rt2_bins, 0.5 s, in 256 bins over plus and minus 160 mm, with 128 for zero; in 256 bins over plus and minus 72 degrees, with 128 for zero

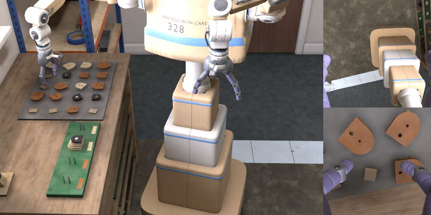R 157 -643 883, 1 0 -100, 100 -5 1, 65, tips 0 -41 146, 0 41 147. L 412 161 1123, 0 0 -100, 0 -100 0, 126, tips 0 75 146, 0 -74 147. Base. Camera 1635 372 2022, -75 -25 -61, -29 96 -3

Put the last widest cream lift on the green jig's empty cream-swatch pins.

0 26 76 127 128 128 117 123 128 128 128 128 128 128 128 128 128 128 128 128 0 128 128 128 128 128 128 128 128 128
